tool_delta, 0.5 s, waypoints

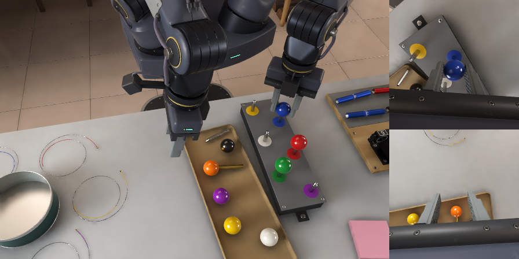R -42 513 360, -20 98 -3, -18 -1 98, 45. L 209 580 497, -2 100 -7, 91 -1 -42, 34. Camera 664, 0 80 60, 100 0 0

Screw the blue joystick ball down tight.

R500500500 L500500500499501503511
